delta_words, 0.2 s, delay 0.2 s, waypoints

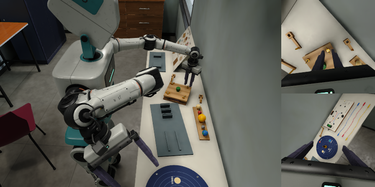R -17 583 283, 54 82 -19, -82 45 -36, 128. L 341 903 1114, 0 100 0, 74 0 -67, 30. Base. Camera 986, 0 67 75, 100 1 0

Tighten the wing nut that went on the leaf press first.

R right 0 ccw 1 L right 0 tipaway 0
